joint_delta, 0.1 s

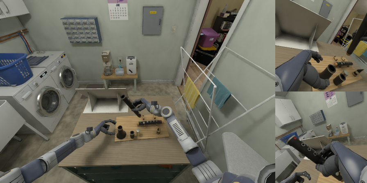R joints 31 27 -48 72 79 -38 3, 594 -18 263, 6 89 -46, 99 -1 10, 22, tips 15 27 124, 21 64 126, 4 64 125, -12 63 122, -28 59 109. L joints 54 46 -110 52 -10 31 124, 536 128 115, 1 -87 -49, -100 -1 0, 66, tips 15 -6 125, 24 -87 126, 7 -87 125, -10 -40 66, -22 -39 60. Torso joints 807. Base. Head -5 42. Camera 118 -7 835, 74 -6 -67, -9 -100 0

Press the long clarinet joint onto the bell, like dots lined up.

R501499499502498499502485t503550473i498468484m501484493r501494498l500497499 L497493502501500494495501t500500500i500501500m500500500r500500500l500500500 B500500500
